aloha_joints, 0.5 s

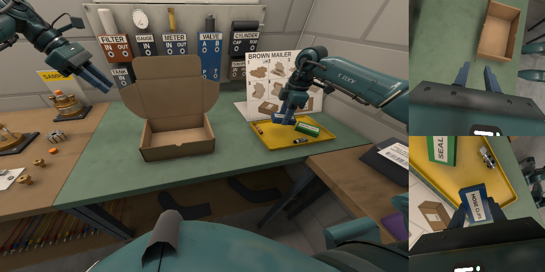R joints 90 66 -80 86 -91 100 -45, 480 -422 86, 0 -1 -100, -91 42 0, 49. L joints 105 31 -86 48 -58 95 -68, 600 194 221, 2 -53 -85, -100 1 -3, 34. Torso joints 282. Base. Head -13 42. Camera 111 -18 396, 72 -16 -67, -22 -98 0
[1.824, 0.540, -1.495, 0.829, -1.017, 1.654, -1.187, 0.31, 1.571, 1.145, -1.390, 1.498, -1.590, 1.753, -0.784, 0.45, 0.282, 0.000, 0.000, 0.000, -0.219, 0.740]

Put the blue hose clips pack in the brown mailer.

[1.828, 0.538, -1.494, 0.824, -1.016, 1.658, -1.187, 0.31, 1.645, 0.937, -1.405, 1.580, -1.529, 1.800, -1.377, 0.43, 0.280, 0.000, 0.000, 0.000, -0.220, 0.740]
